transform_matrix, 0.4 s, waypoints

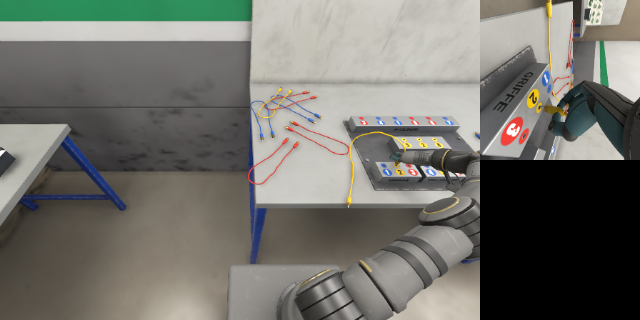R 508 -391 76, 68 -17 -72, 26 97 2, 3, tips 14 26 90, 15 47 92, 5 37 53. Base. Head 0 50. Camera 17 157 651, 64 0 -77, 0 -100 0
matrix: -0.692 0.257 0.675 0.508 0.195 0.966 -0.168 -0.391 -0.696 0.015 -0.718 0.076; gripper: 0.003; thumb: 0.014 0.026 0.090; index: 0.015 0.047 0.092; middle: 0.005 0.037 0.053
base: 0.000 0.000 0.000
head: 0.001 0.873

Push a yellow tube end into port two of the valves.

matrix: -0.691 0.257 0.675 0.507 0.195 0.966 -0.168 -0.391 -0.696 0.015 -0.718 0.073; gripper: 0.000; thumb: 0.015 0.037 0.085; index: 0.018 0.036 0.085; middle: 0.005 0.037 0.054
